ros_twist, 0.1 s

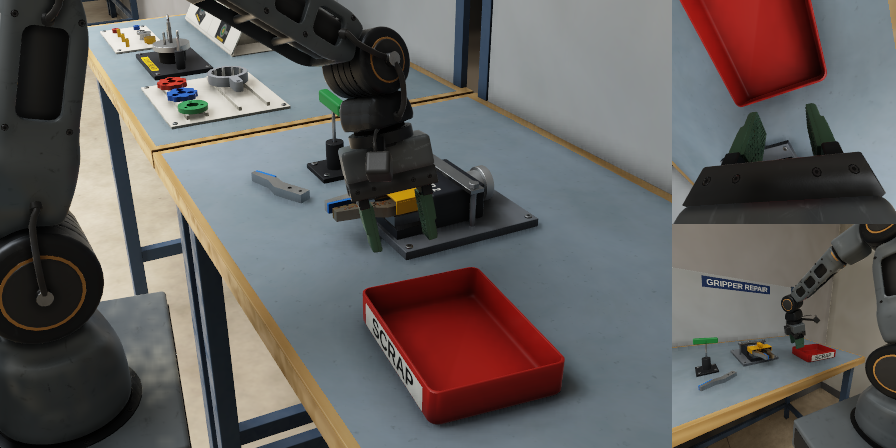R 441 26 85, 12 -28 -95, -98 13 -16, 51. Base. Camera 177 -724 509, 22 86 -46, 96 -26 -3

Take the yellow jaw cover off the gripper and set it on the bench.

twist: {linear: {x: 0.034, y: 0.122, z: 0.039}, angular: {x: -0.38, y: -0.16, z: 1.71}}
gripper: {position: 0.048}
cmd_vel: {linear: {x: 0.000, y: 0.000}, angular: {z: 0.00}}
